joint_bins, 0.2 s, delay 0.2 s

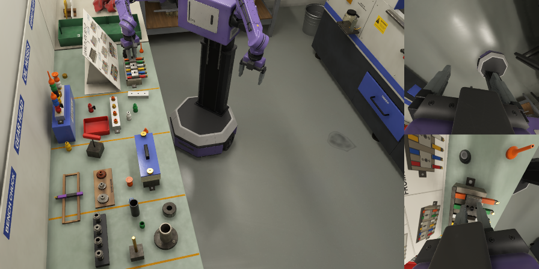R joints 54 70 122 122 -63 -115 -163, 423 -282 78, 0 0 -100, -93 36 0, 24. L joints 161 -14 -42 116 46 -72 -32, 380 431 246, 0 0 -100, 0 -100 0, 94. Torso joints 773. Base. Camera 1646 858 1351, -57 -30 -76, -52 85 6

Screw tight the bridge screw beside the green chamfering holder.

136 130 119 128 128 132 214 1 128 128 128 128 128 128 128 255 128 128 128 128
